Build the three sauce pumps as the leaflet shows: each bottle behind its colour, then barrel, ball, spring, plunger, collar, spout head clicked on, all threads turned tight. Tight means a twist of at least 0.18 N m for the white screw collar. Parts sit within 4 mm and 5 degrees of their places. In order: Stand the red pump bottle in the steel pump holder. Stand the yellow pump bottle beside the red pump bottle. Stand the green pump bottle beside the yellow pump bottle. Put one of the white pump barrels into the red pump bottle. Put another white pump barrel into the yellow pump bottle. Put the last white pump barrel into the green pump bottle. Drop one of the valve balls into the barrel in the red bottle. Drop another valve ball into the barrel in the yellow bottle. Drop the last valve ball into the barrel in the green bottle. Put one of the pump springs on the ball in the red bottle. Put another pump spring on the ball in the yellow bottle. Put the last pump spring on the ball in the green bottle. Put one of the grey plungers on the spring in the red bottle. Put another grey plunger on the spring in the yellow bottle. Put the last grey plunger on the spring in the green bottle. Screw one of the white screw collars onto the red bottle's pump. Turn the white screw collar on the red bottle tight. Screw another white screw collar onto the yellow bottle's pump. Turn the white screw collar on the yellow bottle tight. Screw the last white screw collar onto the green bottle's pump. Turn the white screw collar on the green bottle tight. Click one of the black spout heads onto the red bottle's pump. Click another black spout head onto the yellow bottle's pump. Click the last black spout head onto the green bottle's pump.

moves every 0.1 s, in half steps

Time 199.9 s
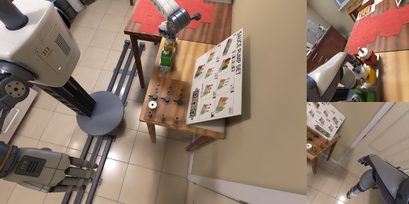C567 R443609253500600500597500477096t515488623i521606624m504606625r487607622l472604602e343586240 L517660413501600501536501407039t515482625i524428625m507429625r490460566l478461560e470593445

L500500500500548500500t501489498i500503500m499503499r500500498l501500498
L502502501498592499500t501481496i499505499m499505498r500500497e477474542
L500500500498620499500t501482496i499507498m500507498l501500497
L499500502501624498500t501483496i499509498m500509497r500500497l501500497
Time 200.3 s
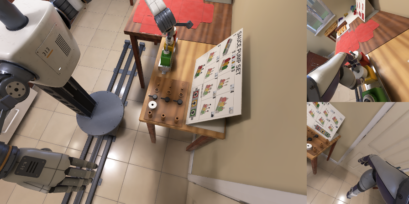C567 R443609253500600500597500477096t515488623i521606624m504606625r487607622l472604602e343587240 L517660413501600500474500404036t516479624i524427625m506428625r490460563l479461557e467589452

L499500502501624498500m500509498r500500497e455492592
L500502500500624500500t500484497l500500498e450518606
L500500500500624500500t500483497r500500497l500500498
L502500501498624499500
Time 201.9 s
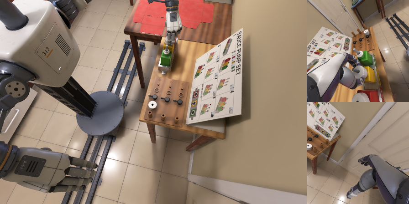C567 R443609253500600500597500477096t515488623i521606624m504606625r487607622l472604602e343586240 L517660413499600499496500600035t515479624i524428625m506429625r490457556l478458551e452611485

L501502498500618500500
L501504498500624500500e574506400
L500504500502626501500
L498502499503626499500e561494387
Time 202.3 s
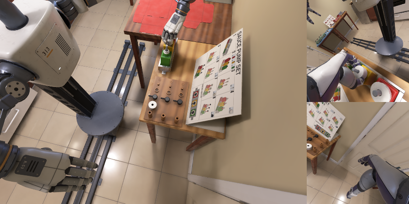C567 R443609253500600500597500477096t515488623i521606624m504606625r487607622l472604602e343586240 L517661413499600500565501576035t514479624i524428625m506429625r490457556l478458551e466613467

L498504499503624499500
L500502500503612499500e534468407
L500502500504598500500e519438419
L501502503504584500500e507430433
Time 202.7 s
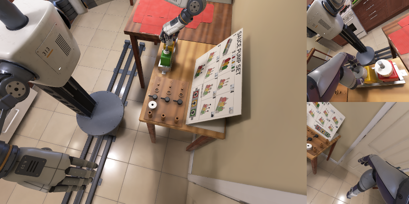C567 R443609253500600500597500477096t515488623i521606624m504606625r487607622l472604602e343586240 L517661413499600500600501500035t514479624i524429625m506429625r490457556l478458551e473607448

L501502503503552499500
L501502503503522499500
hold
hold
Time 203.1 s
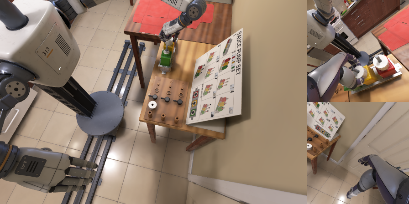C567 R443609253500600500597500477096t515488623i521606624m504606625r487607622l472604602e343586240 L517661413499600501599501484035t514479624i524429625m506429625r490457556l478458551e473602443

hold
Lt501486497i499506499m501507498
L499500502t501495499i499502499m500503499
Lt500501500i500499500m500499500
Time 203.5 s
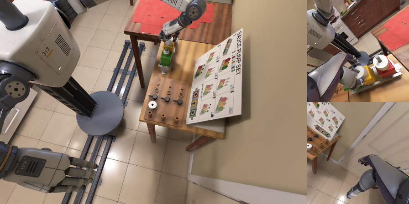C567 R443609253500600500597500477096t515488623i521606624m504606625r487607622l472604602e343586240 L517661413500600502599501484037t515480624i524428625m506429625r490457556l478458551e473602443

L502500501500492500500t500503500i500497500m499497500
L502500501500454500500t500504500i500495500m500495500
L500500500500410500500t500506500i500493500m500492500r500501502l500500502e488502545
L501500503500386500500t501504500i500495500m501494500r500502506l501502505
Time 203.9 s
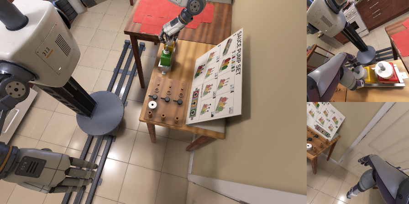C567 R443609253500600500597500477096t515488623i521606624m504606625r487607622l472604602e343586240 L517661413499600502599501514046t514484624i524423625m506424625r490457556l478458551e472603447

L501498503500380500500t501502500r500502504l500501503
L499500502498378499500r500502507l501502505e456514612
L500498500498378499500l500500503
L500496500498378499500t500499500r500501505
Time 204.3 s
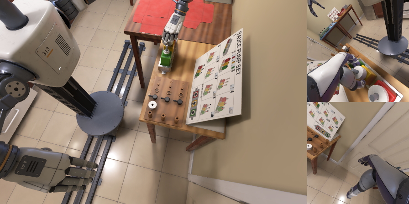C567 R443609253500600500597500477096t515488623i521606624m504606625r487607622l472604602e343587240 L517661413498600501547500588051t515486624i524421625m507420625r490460564l478460557e464604467

L500496500498380499500l500500502
L500496500497384498500
L500496500497390498500l501501502e432484568
L500496500497402498500
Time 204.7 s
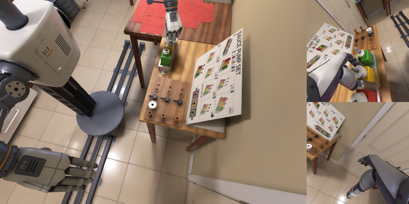C567 R443609253500600500597500477096t515488623i521606624m504606625r487607622l472604602e343587240 L517661413498600500471500596050t515486624i524421625m507420625r490460566l479461559e450602484

L499498497498416499500
L499498497498422499500e471466515
L501500498498426499500
L498498499498428499500e491488503
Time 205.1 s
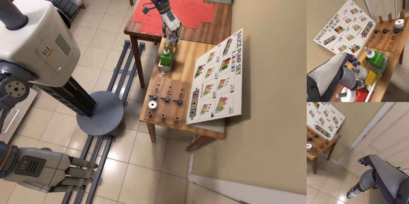C567 R443609253500600500597500477096t515488623i521606624m504606625r487607622l472604602e343586240 L517661413499600498426501567050t515486624i524421625m507420625r490460566l479461560e444596488

L498500499500428500500e500514504
L502500501500424500500e509526501
L503500499500416500500e523530491
L503500499500408500500e538526475
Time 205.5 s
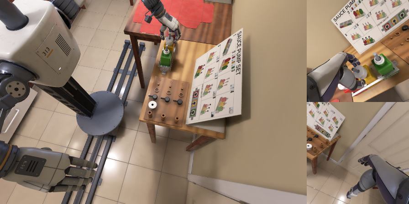C567 R443609253500600500597500477096t515488623i521606624m504606625r487607622l472604602e343586240 L517661413500600498402500518050t515486624i524421625m507420625r490460566l479461560e446600488

L501498498501428498500
L501498498501464498500
hold
hold
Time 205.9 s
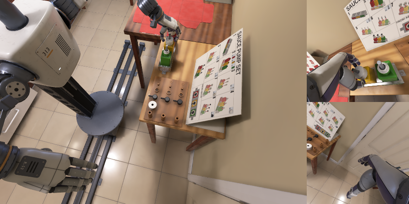C567 R443609253500600500597500477096t515488623i521606624m504606625r487607622l472604602e343586240 L517660413501600498400501493050t515486624i524421625m507420625r490460566l479461560e450601485

hold
L500502500t500495500i500505500m500505500
L500502500
Lm500505500
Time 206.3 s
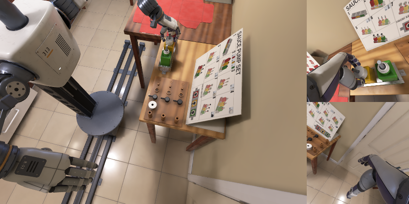C567 R443609253500600500597500477096t515488623i521606624m504606625r487607622l472604602e343586240 L517661413501600498400501494042t515482624i524425625m507425625r490460566l479461560e450601484

Lt500496500i500504500m500505500
Lt500496500i500504500m500505500
Lt499500500i500504500m500502500
Lt500496499i500501500m500502499
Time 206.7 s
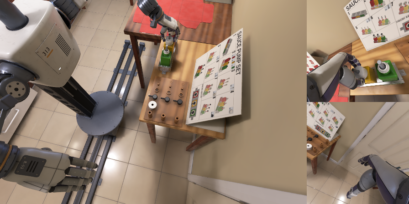C567 R443609253500600500597500477096t515488623i521606624m504606625r487607622l472604602e343586240 L517661413501600498400501494039t515482625i524428625m507427626r490460566l479461560e450601485

L500502500500506500500t501487497i499504499m500506498r500499498l500500498
L500502500502538501500t502478495i499508498m499509497r500500497
L500502500502574501500t502477495i499510498m499511497l501500497
L499500502500592500500i499511498m499512497r500500497
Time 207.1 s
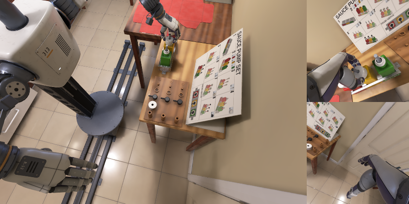C567 R443609253500600500597500477096t515488623i521606624m504606625r487607622l472604602e343586240 L517661413500600499404500527036t516478624i524428625m506428625r490460563l479461557e447603488

L499500502498588499500t501478495r500500497l501500497
L500500500498584499500i499512498
L500502500499582502500m500512496r500500497l500500498
L500502500499582502500r500500497l500500498
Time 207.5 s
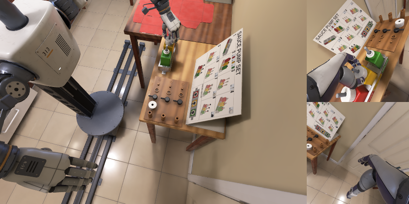C567 R443609253500600500597500477096t515488623i521606624m504606625r487607622l472604602e343586240 L517661413499600499435500576036t516478624i524428625m506428625r491460560l479461554e444607491

L500502500500582500500
L500502500500590500500t500478494r499499498l500499498
L500502500500600500500
L501502498500610500500e562510438
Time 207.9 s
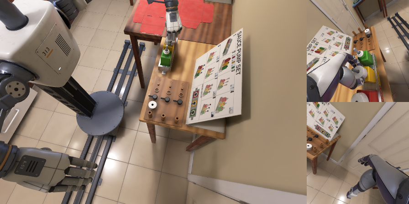C567 R443609253500600500597500477096t515488623i521606624m504606625r487607622l472604602e343586240 L517661413499600499494500600036t515479624i524428625m506428625r490459558l479460552e451611485

L501502498500618500500r500499499l500499499
L500502500500622500500
L500502500502624501500e571502391
L498502499502614501500r500499499l500499499
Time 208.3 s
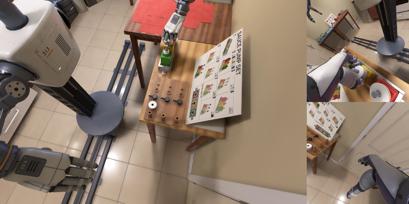C567 R443609253500600500597500477096t515488623i521606624m504606625r487607622l472604602e343586240 L517661413499600500563501578036t515479624i524428625m506428625r490459557l478459552e465613467

L498502499502592501500
L497502501502568501500e524492441
L499502502503552499500t497477494m501509497r499499499
L499502502503538499500t494478494
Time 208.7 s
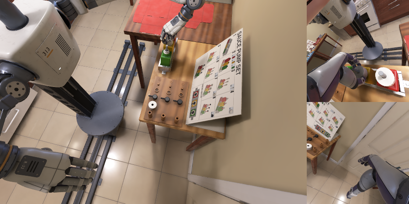C567 R443609253500600500597500477096t515488623i521606624m504606625r487607622l472604602e343586240 L517661413499600500594501533034t521479624i524429625m505430625r490458556l478458551e471611454

L499502502503522499500
Lt491478494r500499500
hold
Lt490478494
Lt491481495i499509498m501507498
L499500502t496492498i500504499m501503499
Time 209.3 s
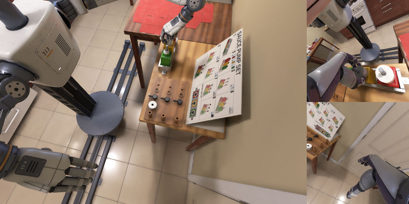C567 R443609253500600500597500477096t515488623i521606624m504606625r487607622l472604602e343586240 L517661413499600501596501528035t521479624i524429625m505430625r490457556l478458551e472611452

Lt500501500i500499500m500499500
Lt500503500i500497500m500497500
L499498502t500504500i500495500m500495500
L500486500t497507500i500491500m500491500r500502503l501502502
L500472500t495507500i500494500m501492500r500501503l500501503
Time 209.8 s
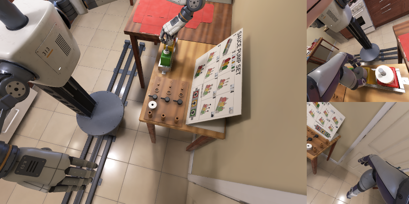C567 R443609253500600500597500477096t515488623i521606624m504606625r487607622l472604602e343586240 L517661413499600501596501527042t521483624i524425625m505426625r490457556l478458551e472611452

L501448498500484500500t495503500m501495500r500502507l501502506e494470506
L499428494501460498500r500500504l500501504e489462521
L492436471501442498500e485468531
L484462444500436500500t499499500r500500502l500500502e482484536
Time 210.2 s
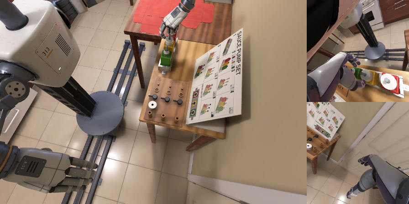C567 R443609253500600500597500477096t515488623i521606624m504606625r487607622l472604602e343586240 L516648411499600502587500548052t516487624i524420625m506419625r490459562l478460556e470605455

L478486417500430500500e481490537
L475496398499424497500r500500502e479490539
L472500389499420497500r500500502l501500501e480488535
L471500391498420499500e484484525
